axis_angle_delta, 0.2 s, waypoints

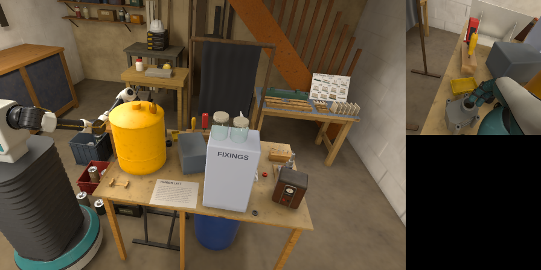R 565 -593 189, 35 -9 -93, -26 -97 0, 56, tips 15 11 124, 24 82 126, 6 82 125, -10 40 66, -21 39 60. Base. Camera -832 -1111 1038, 82 7 -57, 12 -99 5

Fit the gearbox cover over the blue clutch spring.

position: -1.3 -4.4 -3.1; rotation: -0.36 0.89 0.29 0.7; gripper: 5.6; thumb: 0.0 0.1 0.0; index: 0.0 0.0 0.0; middle: 0.0 0.0 0.0; ring: 0.0 0.0 -0.1; little: 0.1 0.0 0.0
base: 0.0 0.0 0.0
